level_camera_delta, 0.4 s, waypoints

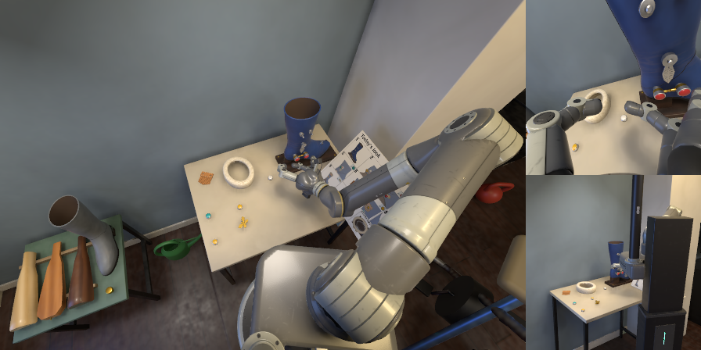R 104 814 539, -55 32 77, 80 45 39, 34, tips 0 -29 158, 30 125 157, 0 28 160, -30 125 157. Base. Head 5 59. Camera 1005, 0 86 52, 100 0 0

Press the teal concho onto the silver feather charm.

R371530461469470465500t500500500i500500500m500500500r500500500 B500500500
